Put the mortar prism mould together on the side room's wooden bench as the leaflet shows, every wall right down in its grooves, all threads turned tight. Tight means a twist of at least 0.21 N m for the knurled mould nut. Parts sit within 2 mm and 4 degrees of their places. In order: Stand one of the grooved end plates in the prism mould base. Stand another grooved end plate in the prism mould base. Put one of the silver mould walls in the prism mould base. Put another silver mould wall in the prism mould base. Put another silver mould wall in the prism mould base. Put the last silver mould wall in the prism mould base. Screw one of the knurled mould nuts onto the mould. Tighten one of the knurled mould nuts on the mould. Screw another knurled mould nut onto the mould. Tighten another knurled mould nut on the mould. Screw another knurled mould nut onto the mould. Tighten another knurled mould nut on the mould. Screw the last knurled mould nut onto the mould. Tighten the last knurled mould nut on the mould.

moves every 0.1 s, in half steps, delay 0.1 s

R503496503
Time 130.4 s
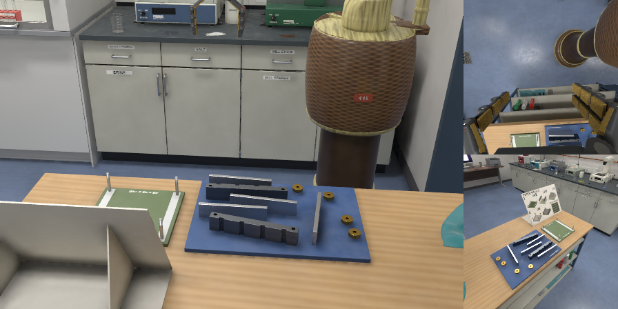C528 R486613652501600500599500488132e560471668

B500499502
B499496507
B498492515
B498487523
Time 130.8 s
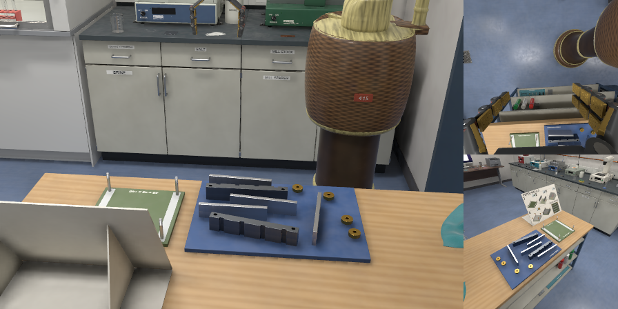C528 R485612650501600500600500491132e559472667

B497483531
B496479539
B496475546
B495471552
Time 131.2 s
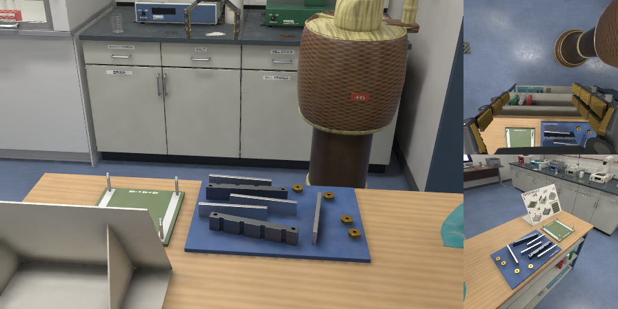C528 R480613637501600501600499503132e553472664

B495468558
B495465564
B494462569
B494460574
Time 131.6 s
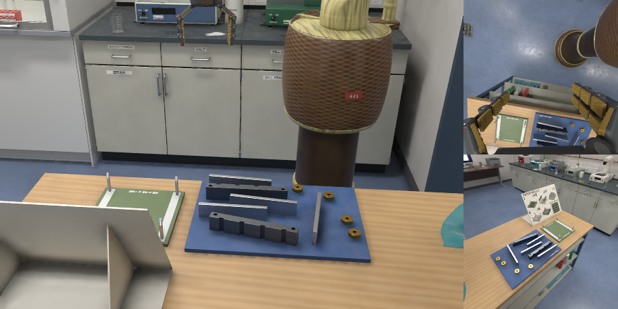C528 R477613617500600501597499522132e543472657

B494458578
B494455581
B494454583
B494453585
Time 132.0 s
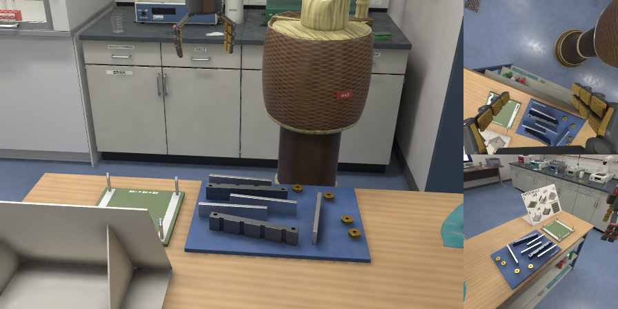C528 R479613591500600501589499545132e534472646

B494453586
B493452587
B493452587
B494453585
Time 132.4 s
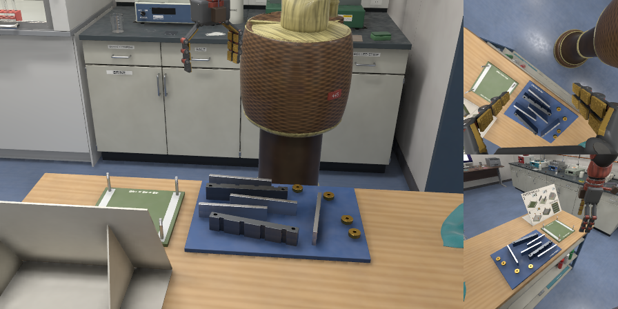C528 R487613565500600501575499566132e526472632

B494454583
B494455581
B494457578
B494460574
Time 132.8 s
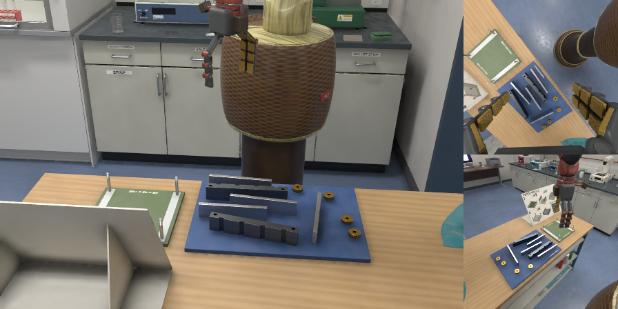C528 R500613543500600501558499581132e523471618

B495462569
B495465564
B495468558
B495472552
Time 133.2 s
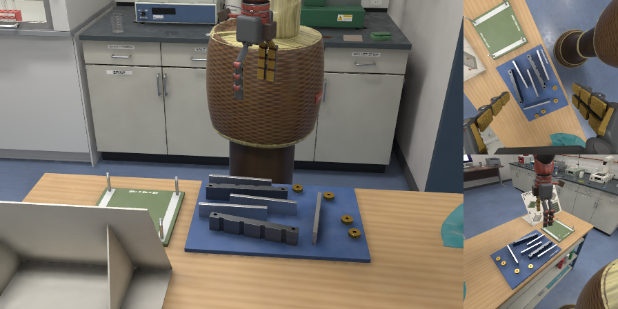C528 R514613529500600501542499591132e523471606

B496475546
B497479539
B497483531
B497487523
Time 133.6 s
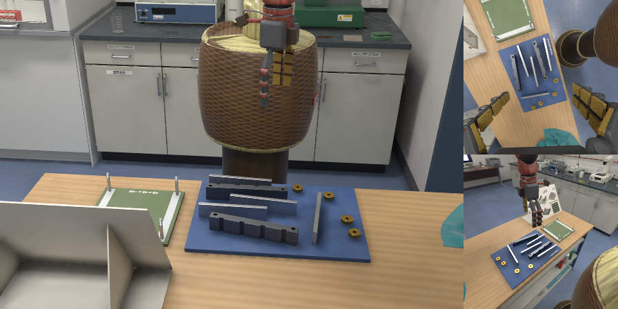C528 R523613522499600501532499595132e524471599

B498491515
B499496508
hold
hold
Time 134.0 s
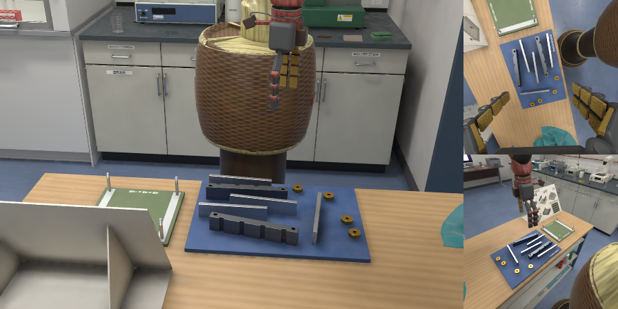C528 R525613521500600501530499595132e524471597

hold
hold
R493510502500496500460
R488524508500494500460
